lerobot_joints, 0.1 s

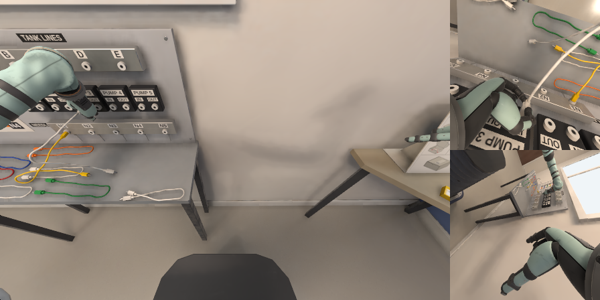R joints -19 81 59 112 149 -101 -35, 343 -443 1155, 45 -12 -88, 26 97 0, 60, tips 13 -11 103, 13 89 104, 5 36 63. L joints 66 76 -43 85 97 -107 -55, 569 496 1075, 45 77 -45, 0 50 87, 4, tips 14 -27 90, 16 -48 92, 5 -38 52. Torso joints 257. Base. Head 0 43. Camera 131 0 1380, 65 0 -76, 0 -100 0
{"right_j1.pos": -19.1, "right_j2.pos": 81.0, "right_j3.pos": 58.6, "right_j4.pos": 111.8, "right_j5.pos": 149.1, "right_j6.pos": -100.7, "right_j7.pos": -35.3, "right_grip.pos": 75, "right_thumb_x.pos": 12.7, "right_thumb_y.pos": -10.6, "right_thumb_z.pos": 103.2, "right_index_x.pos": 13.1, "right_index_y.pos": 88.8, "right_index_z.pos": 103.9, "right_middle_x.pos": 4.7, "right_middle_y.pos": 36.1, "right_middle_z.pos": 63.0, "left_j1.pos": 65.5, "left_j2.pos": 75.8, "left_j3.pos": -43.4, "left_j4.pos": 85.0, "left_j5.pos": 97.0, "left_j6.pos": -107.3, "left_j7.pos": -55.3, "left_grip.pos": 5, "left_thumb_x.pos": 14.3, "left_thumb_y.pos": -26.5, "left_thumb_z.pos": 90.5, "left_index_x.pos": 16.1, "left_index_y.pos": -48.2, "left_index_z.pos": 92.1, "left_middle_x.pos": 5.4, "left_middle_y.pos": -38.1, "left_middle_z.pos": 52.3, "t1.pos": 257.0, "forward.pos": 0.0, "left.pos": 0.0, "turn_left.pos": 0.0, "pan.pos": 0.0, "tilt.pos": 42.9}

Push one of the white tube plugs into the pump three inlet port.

{"right_j1.pos": -19.1, "right_j2.pos": 81.0, "right_j3.pos": 58.5, "right_j4.pos": 111.7, "right_j5.pos": 149.1, "right_j6.pos": -100.6, "right_j7.pos": -35.3, "right_grip.pos": 75, "right_thumb_x.pos": 12.6, "right_thumb_y.pos": -10.3, "right_thumb_z.pos": 103.3, "right_index_x.pos": 13.8, "right_index_y.pos": 89.0, "right_index_z.pos": 104.3, "right_middle_x.pos": 4.8, "right_middle_y.pos": 35.5, "right_middle_z.pos": 63.4, "left_j1.pos": 65.8, "left_j2.pos": 75.5, "left_j3.pos": -43.5, "left_j4.pos": 84.5, "left_j5.pos": 97.0, "left_j6.pos": -107.5, "left_j7.pos": -55.5, "left_grip.pos": 6, "left_thumb_x.pos": 14.3, "left_thumb_y.pos": -25.6, "left_thumb_z.pos": 90.5, "left_index_x.pos": 15.1, "left_index_y.pos": -49.2, "left_index_z.pos": 92.1, "left_middle_x.pos": 5.4, "left_middle_y.pos": -37.8, "left_middle_z.pos": 52.5, "t1.pos": 256.9, "forward.pos": -0.1, "left.pos": -0.1, "turn_left.pos": 0.0, "pan.pos": 0.0, "tilt.pos": 42.9}
